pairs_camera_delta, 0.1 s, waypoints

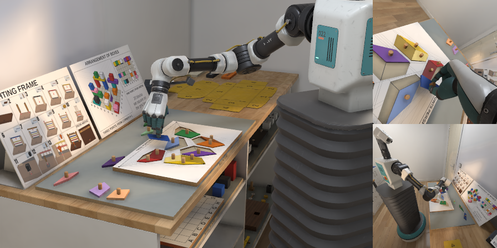R -94 30 1718, -4 90 44, -20 42 -89, 1, tips 15 36 124, 16 58 125, 7 45 62, -10 42 56, -22 42 51. Base. Camera 1567, 0 -94 -34

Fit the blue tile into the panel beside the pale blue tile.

position x=+48 y=+1 z=+0 rotation rx=+1.4 ry=-33.9 rz=-11.5 grip=-1 thumb thumb_x=+0 thumb_y=+8 thumb_z=-2 index index_x=+1 index_y=-7 index_z=-3 middle middle_x=+0 middle_y=+0 middle_z=+0 ring ring_x=+0 ring_y=+0 ring_z=+0 little little_x=+1 little_y=+0 little_z=+1 | base forward=+0 left=+0 turn_left=+0.0
